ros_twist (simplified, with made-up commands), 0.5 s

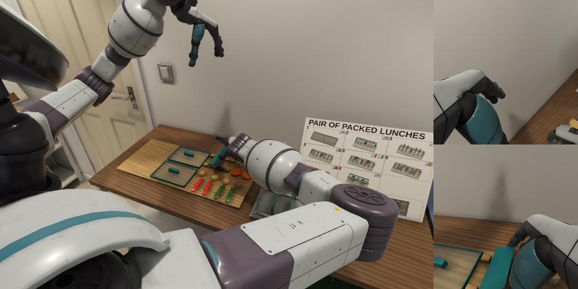R 723 198 52, -13 56 -82, 96 26 2, 68, tips 22 -3 154, 22 117 155, 9 55 81. L 719 239 489, 0 0 -100, -100 0 0, 119, tips 22 14 152, 30 -130 154, 6 -130 154. Base. Camera 88 -388 716, 59 57 -57, 66 -75 -6

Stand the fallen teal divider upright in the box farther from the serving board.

right_twist: {linear: {x: -0.001, y: 0.005, z: 0.033}, angular: {x: -0.59, y: -0.18, z: -0.01}}
right_gripper: {position: 0.053}
right_thumb: {thumb_x: -0.002, thumb_y: 0.002, thumb_z: 0.001}
right_index: {index_x: 0.000, index_y: 0.000, index_z: 0.000}
right_middle: {middle_x: 0.000, middle_y: 0.000, middle_z: 0.000}
left_twist: {linear: {x: 0.000, y: 0.000, z: 0.000}, angular: {x: 0.00, y: 0.00, z: 0.00}}
left_gripper: {position: 0.119}
left_thumb: {thumb_x: 0.000, thumb_y: 0.000, thumb_z: 0.000}
left_index: {index_x: 0.000, index_y: 0.000, index_z: 0.000}
left_middle: {middle_x: 0.000, middle_y: 0.000, middle_z: 0.000}
cmd_vel: {linear: {x: 0.000, y: 0.000}, angular: {z: 0.000}}
